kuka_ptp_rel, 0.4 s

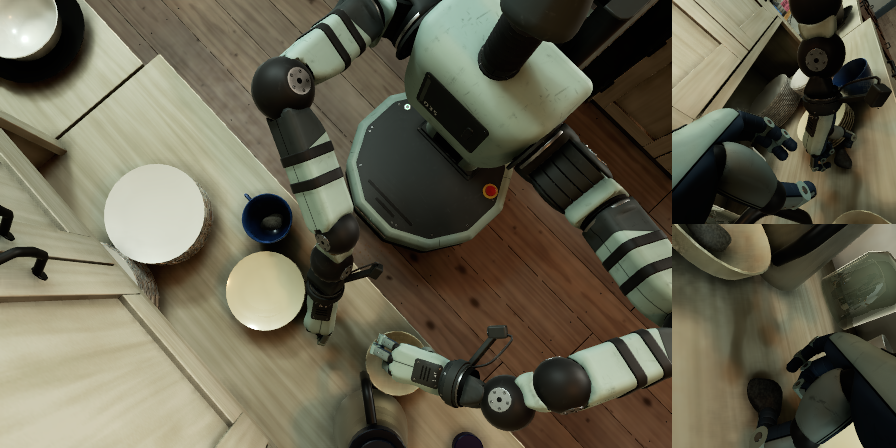R joints 117 -2 64 85 46 3 -38, 532 107 29, 6 -7 -100, 78 62 0, 28, tips 13 12 90, 13 67 92, 5 36 62, -8 34 56. L joints 151 65 49 107 39 -38 -78, 470 219 198, 8 -27 -96, -55 79 -27, 32, tips 12 -17 105, 20 -61 105, 6 -62 105, -8 -34 55. Torso joints 577. Camera 475 94 1048, -8 -10 -99, -73 68 -1

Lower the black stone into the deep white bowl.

R: PTP_REL {A1 0.13, A2 -4.49, A3 -0.34, A4 -2.25, A5 7.70, A6 2.95, A7 11.57}
L: GRIP(31.4)
